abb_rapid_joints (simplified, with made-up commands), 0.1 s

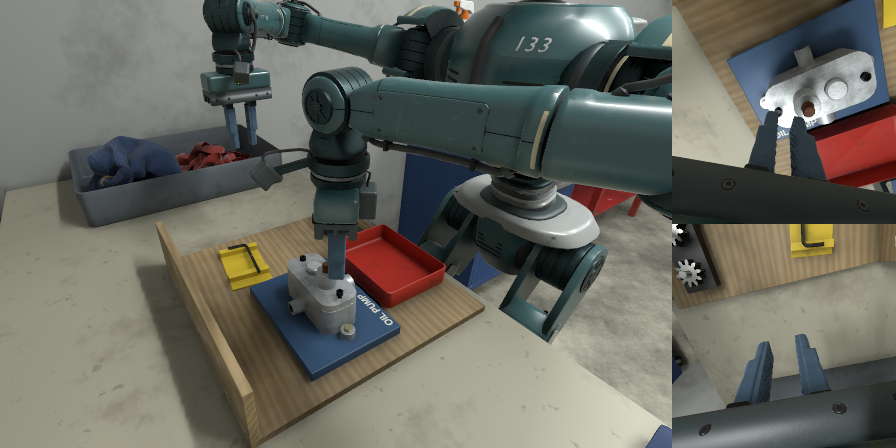R joints 107 60 -97 107 -79 95 -43, 432 -282 200, -1 0 -100, 100 1 -1, 24. L joints 94 26 -93 98 -87 88 37, 447 66 133, 1 0 -100, -58 -81 -1, 14. Torso joints 356. Base. Camera 667 398 432, -47 -72 -51, -84 54 1
T_ROB_R: MoveAbsJ [107.1,59.9,-97.1,107.1,-79.4,95.3,-43.5], v10, fine, tool0;
T_ROB_R: g_MoveTo 23.6;
T_ROB_L: MoveAbsJ [94.2,25.7,-93.4,98.5,-86.9,88.0,37.0], v10, fine, tool0;
T_ROB_L: g_MoveTo 13.6;
Set_torso [355.6];
Set_base [0.0,0.0,0.0];

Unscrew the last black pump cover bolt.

T_ROB_L: MoveAbsJ [93.9,21.6,-92.2,95.6,-86.4,89.2,13.3], v200, fine, tool0;
Set_base [0.2,-0.1,0.0];
